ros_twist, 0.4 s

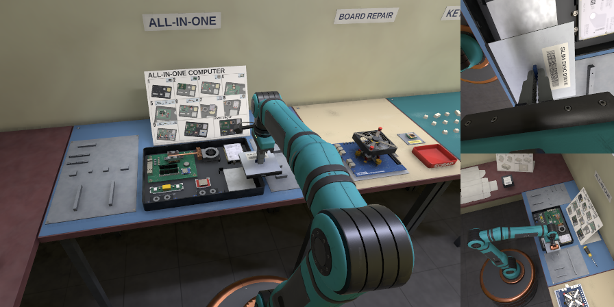R 477 27 91, 0 -1 -100, 99 14 0, 5. Camera -293 213 786, 75 -8 -65, -7 -100 3

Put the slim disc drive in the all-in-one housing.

twist: {linear: {x: -0.022, y: 0.113, z: -0.060}, angular: {x: 0.00, y: 0.00, z: 0.00}}
gripper: {position: 0.000}
